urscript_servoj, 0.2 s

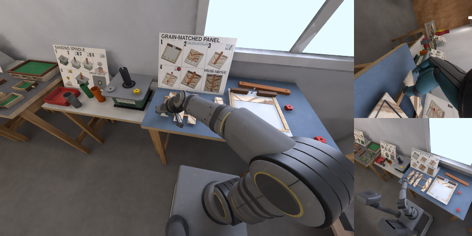R joints -27 -3 12 121 38 25 -89, 370 303 899, 42 0 -91, 1 100 0, 23, tips 13 14 104, 12 63 105, 5 36 58. Torso joints 408. Base. Camera 12 173 1371, 59 11 -80, 18 -98 0
servoj([-0.4672, -0.0467, 0.2072, 2.1059, 0.6698, 0.4435, -1.5505])
rq_move(182)
set_thumb([0.013, 0.014, 0.104])
set_index([0.012, 0.063, 0.105])
set_middle([0.005, 0.036, 0.058])
set_torso([0.408])
set_base([0.000, 0.000, 0.0000])

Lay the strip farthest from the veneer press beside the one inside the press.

servoj([-0.4413, -0.0769, 0.2099, 1.9658, 0.5199, 0.5772, -1.4048])
rq_move(228)
set_thumb([0.013, 0.019, 0.104])
set_index([0.013, 0.058, 0.105])
